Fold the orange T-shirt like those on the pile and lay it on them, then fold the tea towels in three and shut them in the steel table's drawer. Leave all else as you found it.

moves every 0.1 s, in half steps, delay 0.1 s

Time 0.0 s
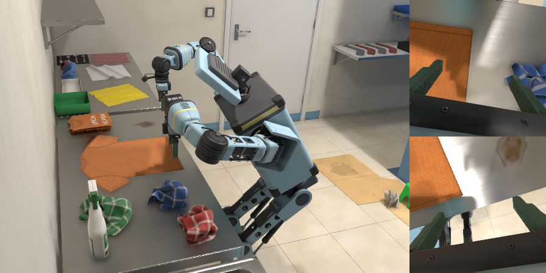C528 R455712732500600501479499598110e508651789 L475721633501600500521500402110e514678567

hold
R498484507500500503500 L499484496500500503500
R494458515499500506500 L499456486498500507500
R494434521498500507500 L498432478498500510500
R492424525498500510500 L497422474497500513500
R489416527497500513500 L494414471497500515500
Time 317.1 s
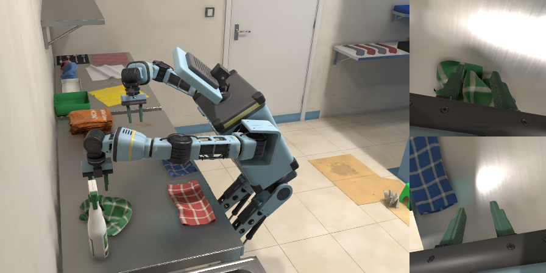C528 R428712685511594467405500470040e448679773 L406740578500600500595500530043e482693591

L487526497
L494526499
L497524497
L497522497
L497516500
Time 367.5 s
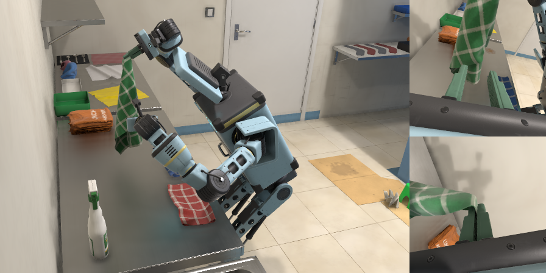C528 R424627658418550473452413486002e462645735 L442677615471531591595500530034e516708551

R491500530471494490500e479522551
R493500529471494490500e481522552
R494500528471494490500
R494498528470494488500
R494500528470492488500
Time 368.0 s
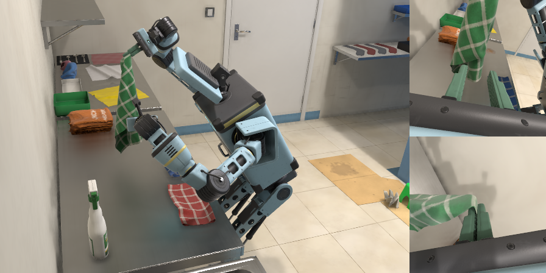C528 R422627665424547455445417506002e456652748 L442677615471531591595500530034e516708551

R495500525473494489500
R496500517474502487500
R498498504476508483500
R502500499478512482500
R502500499479512481500
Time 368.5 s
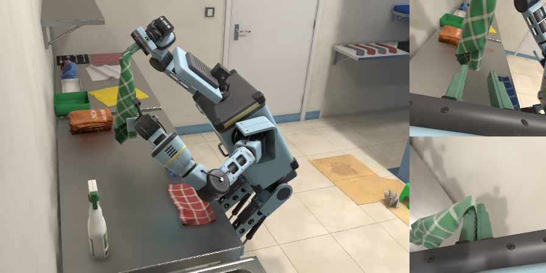C528 R421627670429544445435429526002e453657754 L442677615471531591595500530034e516708551

R500500500478512482500
R498500501478512482500
R500500500478512482500
R500500500476512481500e501500502
R500500500478512482500
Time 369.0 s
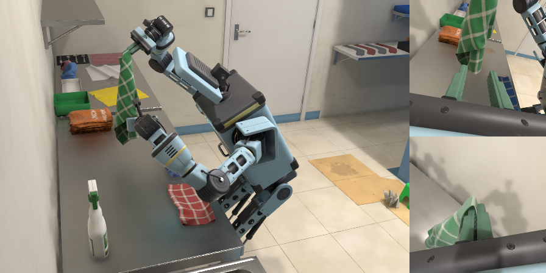C528 R422627670431544443428448547002e452658753 L442677615471531591595500530034e516708551

R500500500478512482500 L500500500
R500500500478512482500
R500500500478512479500
R500500500478512479500
R500500500478512482500
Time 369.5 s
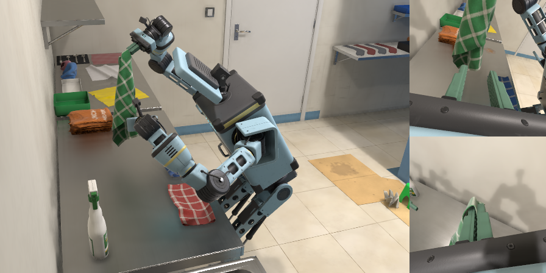C528 R422627670432544441428473564002e451659753 L442677615471531591595500530034e515708551

R500500500478512482500
R500500500478512482500
R500500500478512482500
R500500500478512482500
R500500500478512482500
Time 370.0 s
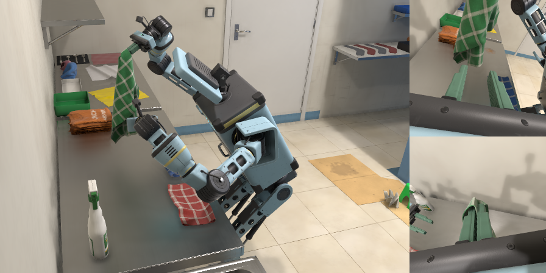C528 R422627670433543440433500574002e450661753 L442677615471531591595500530034e515708551

R499500498478512482500e500500503
R499498498479512481500
R501498502479512481500
R502500499479514481500
R500500500479514481500
